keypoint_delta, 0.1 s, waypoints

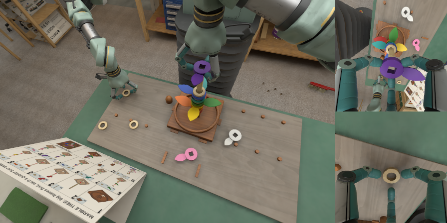R -274 657 464, 0 100 0, 60 0 80, 47, tips 0 -32 133, 27 16 133, -27 16 132. L 62 370 326, 0 100 -1, 39 -1 -92, 44, tips 0 32 134, 26 -13 132, -26 -14 132. Base. Camera 684, -9 88 46, 100 10 0

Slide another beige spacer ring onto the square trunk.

R500511502504500500499501493t500500500i500500500m500501500 L499524499498500515508499488t500492497i492507496m508507496 B500499500
